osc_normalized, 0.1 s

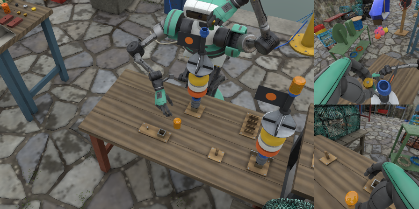R 553 -17 166, -13 49 -86, 97 26 0, 67, tips 14 6 125, 24 88 126, 6 88 125, -10 40 66, -21 39 59. L 387 119 707, -20 -36 -91, -88 48 1, 19, tips 15 -28 125, 23 -62 125, 7 -62 126, -10 -43 56, -22 -42 51. Base. Camera 1598 433 1523, -58 -30 -76, -44 90 -2

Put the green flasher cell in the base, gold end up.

[0.000, 0.000, 0.000, 0.000, 0.000, 0.000, -0.40, 0.000, 0.000, 0.000, 0.000, 0.000, 0.000, 0.000, 0.000, 0.000, 0.000, 0.000, 0.000, 0.000, 0.000, 0.000, -0.013, -0.027, -0.005, 0.010, -0.007, -0.011, 0.92, 0.000, 0.000, 0.000, 0.000, 0.000, 0.000, 0.000, 0.000, 0.000, 0.000, 0.000, 0.000, 0.000, 0.000, 0.000, 0.000, 0.000, 0.000]
